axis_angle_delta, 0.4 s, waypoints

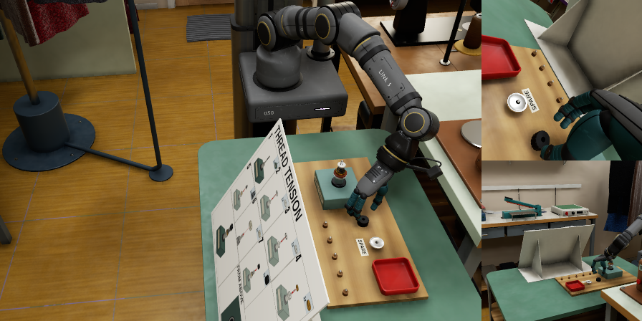R 608 101 57, -1 0 -100, 36 -93 0, 34, tips 12 16 104, 20 63 105, 5 62 105. Base. Camera 1277 -230 840, -74 7 -67, 11 99 -2

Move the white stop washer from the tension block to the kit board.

position: -6.7 -2.2 7.2; rotation: -0.01 0.00 1.00 17.5; gripper: 3.5; thumb: 0.0 -0.1 0.0; index: 0.0 0.0 0.0
base: 0.0 0.0 0.0
